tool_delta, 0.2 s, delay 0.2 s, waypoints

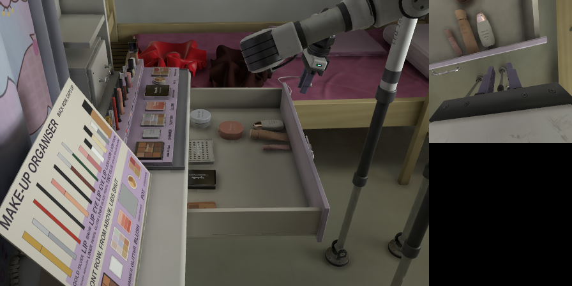R 297 668 1255, -23 97 -1, -3 0 100, 26. Base. Camera 804, 1 58 81, 100 -2 0

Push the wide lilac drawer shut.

R485501544501512500500 B500500500
